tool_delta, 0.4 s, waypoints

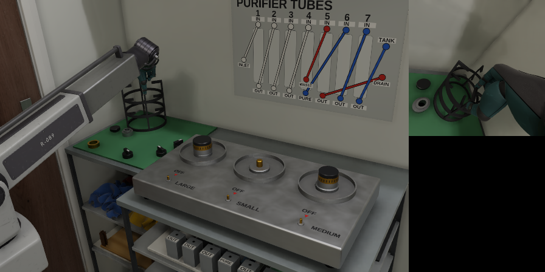R -269 520 1524, -4 99 16, -24 -16 96, 17, tips 15 20 122, 15 72 123, 6 33 80, -8 30 73, -16 31 64. Base. Camera 706, -3 44 90, 100 7 0

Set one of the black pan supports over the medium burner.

R496494479499500502485t505541482i507455482m501499494r500498494l501499496 B500500500
